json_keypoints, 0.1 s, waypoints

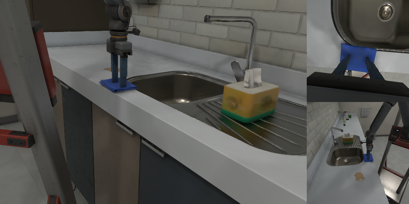R 416 -257 880, 1 0 -100, -75 -66 0, 61. Camera -623 -524 1193, 93 11 -35, 13 -99 5
{"arm": {"points": [415.0, -256.9, 999.6, 446.0, -230.7, 879.6, 385.3, -284.2, 879.6]}}

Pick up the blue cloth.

{"arm": {"points": [415.2, -256.9, 997.6, 445.1, -231.9, 877.6, 386.2, -282.9, 877.6]}}
